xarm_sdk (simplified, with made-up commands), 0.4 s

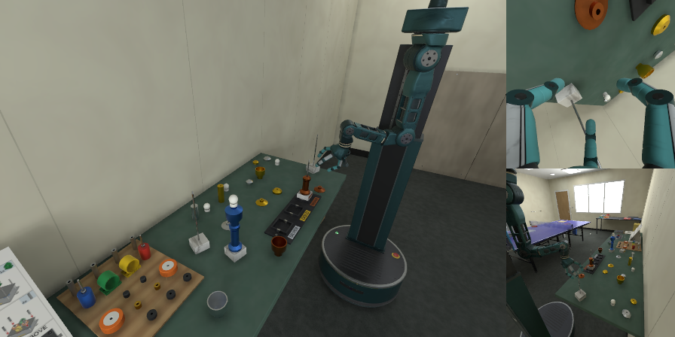R 190 -308 109, 3 -65 -76, 27 -73 63, 91, tips 0 -54 153, 47 27 152, -47 27 152. Base. Camera 1383 0 697, -75 -47 -47, -54 84 1
arm.set_servo_cartesian([190.4, -307.6, 108.6, 140.5, 8.5, 13.1])
arm.set_gripper_position(525)
arm.move_thumb(0.0, -54.1, 152.6)
arm.move_index(46.6, 26.9, 152.2)
arm.move_middle(-46.7, 27.0, 152.5)
base.move(0.0, 0.0, 0.0)

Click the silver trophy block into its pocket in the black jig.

arm.set_servo_cartesian([162.0, -300.6, 93.4, 140.7, 4.1, -3.7])
arm.set_gripper_position(528)
arm.move_thumb(0.0, -54.0, 152.4)
arm.move_index(47.2, 26.6, 152.2)
arm.move_middle(-46.8, 27.3, 152.0)
base.move(0.2, 0.0, 0.0)
